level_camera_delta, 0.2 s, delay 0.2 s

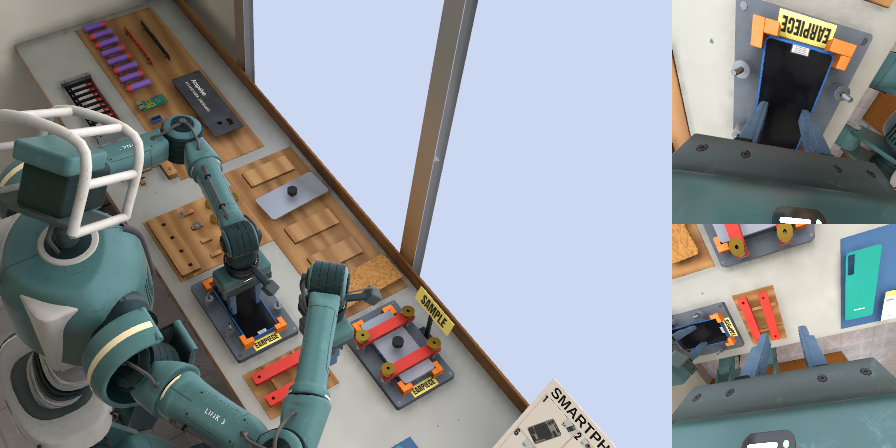R 51 1364 846, 1 100 0, 53 -1 -85, 40. L -112 1524 1055, 1 100 0, -84 1 -55, 44. Base. Camera 1545, 4 77 64, 100 -5 0

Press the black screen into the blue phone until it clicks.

R504503508499500501540 L498483503500495500500
